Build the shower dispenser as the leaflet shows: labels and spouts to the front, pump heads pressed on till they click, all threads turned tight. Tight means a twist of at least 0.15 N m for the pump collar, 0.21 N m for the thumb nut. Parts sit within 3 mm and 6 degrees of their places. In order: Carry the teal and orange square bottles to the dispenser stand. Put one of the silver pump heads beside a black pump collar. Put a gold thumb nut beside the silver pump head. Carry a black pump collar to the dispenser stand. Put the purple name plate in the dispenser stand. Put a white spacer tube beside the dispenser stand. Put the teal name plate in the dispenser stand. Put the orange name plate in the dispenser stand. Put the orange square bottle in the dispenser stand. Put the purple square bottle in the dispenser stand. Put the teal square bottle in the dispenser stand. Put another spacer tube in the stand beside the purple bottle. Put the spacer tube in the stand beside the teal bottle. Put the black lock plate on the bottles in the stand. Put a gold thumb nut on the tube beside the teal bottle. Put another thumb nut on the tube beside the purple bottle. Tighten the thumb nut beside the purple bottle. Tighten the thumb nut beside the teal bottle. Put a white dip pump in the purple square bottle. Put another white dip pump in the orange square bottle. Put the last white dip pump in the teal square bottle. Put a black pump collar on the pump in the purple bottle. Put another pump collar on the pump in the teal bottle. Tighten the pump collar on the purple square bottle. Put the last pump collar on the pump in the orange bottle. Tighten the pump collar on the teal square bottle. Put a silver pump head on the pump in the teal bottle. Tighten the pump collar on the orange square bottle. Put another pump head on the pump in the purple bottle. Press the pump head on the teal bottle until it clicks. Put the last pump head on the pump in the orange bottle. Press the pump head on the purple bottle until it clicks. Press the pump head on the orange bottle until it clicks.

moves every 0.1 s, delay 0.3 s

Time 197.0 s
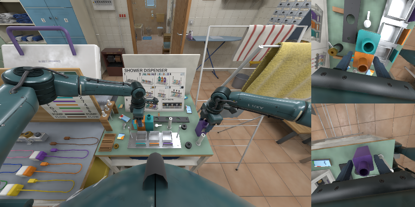C544 R568624332500600500511500401063e620551280 L482622341500600500499500400062e420540307 E500544

hold
hold
hold
R500500500500500500495 L500500500500500500495
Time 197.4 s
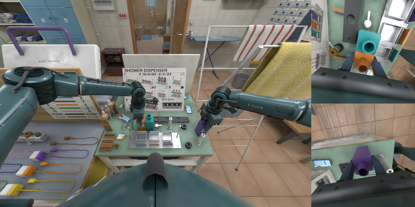C544 R568624332500600500511500401048e620551280 L482622341500600500499500400048e421540307 E500544

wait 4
L499493500
L498484499
L497472496
L495464490
L496471474500499500500e484479492
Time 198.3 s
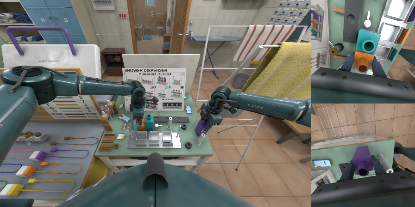C544 R568624332500600500511500401047e620551280 L481620341500600500499500400047e420540307 E500544

L500484460500498500500e485484492
L506495460e493492496
L513499470e503496501
L526501484e519500508
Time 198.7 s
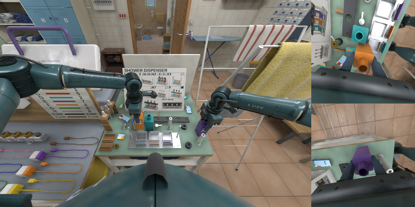C544 R568624332500600500511500401047e620551280 L480608333500600501500501400047e415532304 E500544

L537502496e531502512
L543503505e539505513
L541502508e539507511
L525501505e524505506
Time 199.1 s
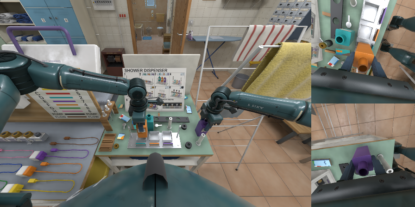C544 R568624332500600500511500401047e620551280 L488607322499600500501500400047e417530305 E500544

L508501501e506500501
L500500501
hold
L500501500
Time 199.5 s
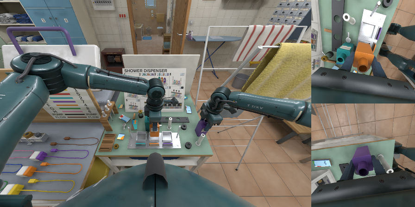C544 R568625332500600500511500401047e620551280 L502609324499600500501500400047e431533309 E500544

L498509498500501500500
L497517497
L498517498
L499513499
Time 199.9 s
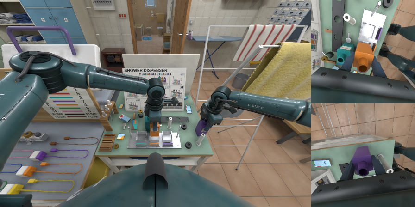C544 R568624332500600500511500401047e620551280 L502609324500600500501500400047e431532309 E500544

L500507500
hold
hold
L500510500
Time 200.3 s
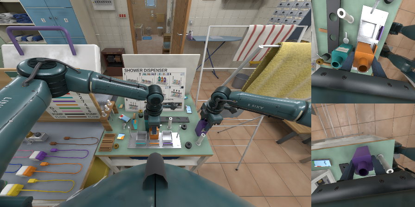C544 R568624332500600500511500401047e620551280 L501616323500600500500500400047e431536309 E500544

L500518500
L500514500
hold
hold
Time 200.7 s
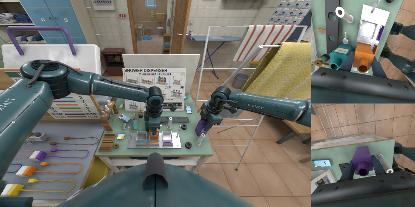C544 R568624332500600500511500401047e620551280 L501619324500600500500500400047e432537310 E500544

L500502500500501500510
L500502500500500500508
L500502500500500500500
hold
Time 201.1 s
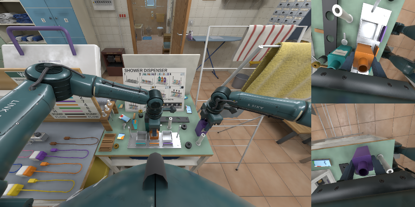C544 R568624332500600500511500401047e620551280 L501620324500600500500500400047e432539310 E500544

R500498500 L500493500
R500494500 L500482500
R495484498 L500473500e497483499
R486470493500501500500 L500468500e496479498
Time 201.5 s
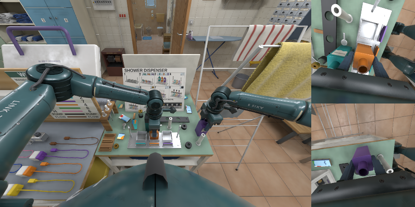C544 R568624332500600500511500401047e620551280 L501621324500600500499500400055e432540310 E500544

R478460490 L495468498500495500507e490479496
R474458487499502499500e495484509 L487470494500487500500
R471459488 L480475490500482500500
R469462488499502500500 L473484485500481500500
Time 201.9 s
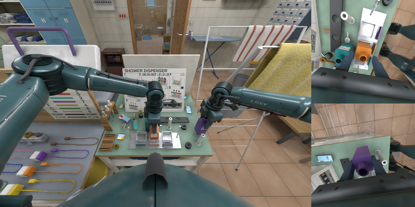C544 R564615330500600500510501400047e620548280 L501609323500600500500500400055e431533309 E500544

R466465487 L469492483500481500500
R463469487500502500500 L467496483499481500500
R459475488 L468498483499481500500
R456482489500501500500 L471500485500483500500
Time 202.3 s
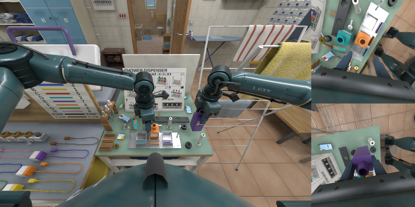C544 R552597325500600500507500400047e617542285 L491600318500600501526501403062e421526306 E500544

R454494492500502501500 L479500489500487500500e480495488
R455509495 L491500495
R462524500500502500500
R473536506500502500500e474513514
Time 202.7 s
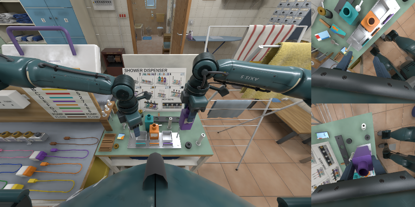C544 R533588320501600500505500400047e607537295 L478599311500600500551500414062e407525299 E500544

R484542509500502501500 L500500500
R495541511
R501530509500501500500
R502514504
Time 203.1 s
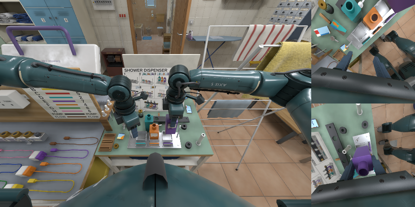C544 R519599320501600500502500400047e593540303 L477599311500600500553500415062e405523298 E500544

hold
hold
hold
hold
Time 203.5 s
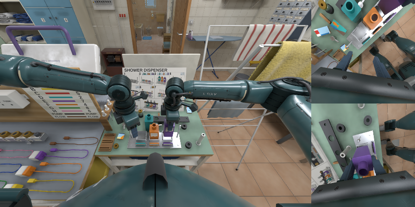C544 R518610323501600500501500400047e591546304 L477599311500600500553500415062e405523298 E500544

R500509500501500501500
R499518500502499502500
R500519500
R500513500
R500507500
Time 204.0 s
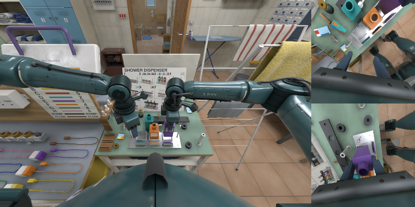C544 R518611323500600500501500400047e591547304 L477599311500600500553500415062e405523298 E500544

hold
hold
R500499500
hold
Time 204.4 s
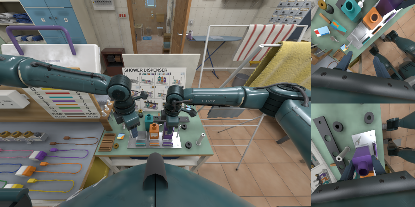C544 R518617323499600501501501400047e591550303 L477599311500600500553500415062e405523298 E500544

hold
R500510500
R500518500
R500514500
R500505500
hold
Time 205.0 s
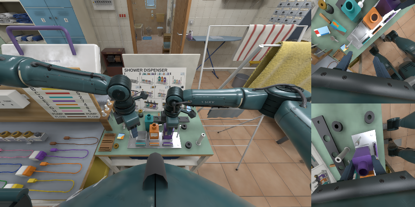C544 R518619323499600501501501400047e591551303 L477599311500600500553500415062e405523298 E500544

hold
R500502500500500500510
R500502500500500500508
hold
hold
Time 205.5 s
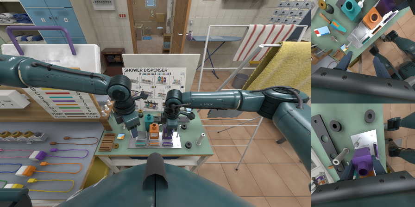C544 R518622323499600501501501400047e591553303 L477599311500600500553500415062e405523298 E500544

R500498500
R500488500
R501477500 L500500501500499500500
R501470499 L503501506500493500500
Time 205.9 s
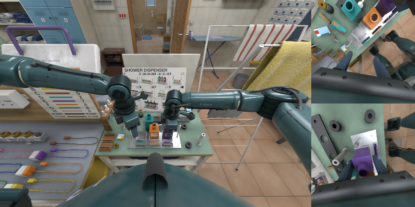C544 R518622323499600501501501400055e591553303 L477599311500600500553500415062e405523298 E500544

R502467499500500500477 L507502512500488501500
R509469498 L510503517500485501500
R520474496 L510503518500483500500
R533485493 L510503518500482500500
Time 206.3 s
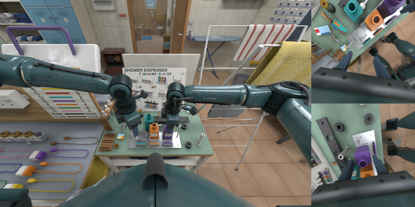C544 R518612323499600501501501400055e592549304 L478599313500600500559500419062e406524298 E500544

R542496492 L510503518501482500500
R546506491499501499500 L511503518501483500500e515499507
R546511491 L511502518500483500500
R545513491 L510503518500483500500
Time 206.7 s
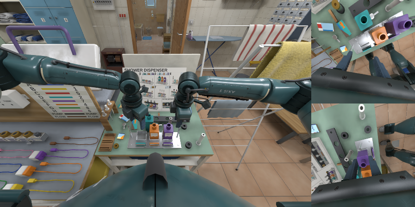C544 R529603321499600501501501400032e600544299 L482600320500600500577500437062e412525302 E500544

R544514491 L509503518500482500500
R540513492 L510502518501482500500
R534512493499500499500 L510502518501483500500
R520507497 L510503518500483500500
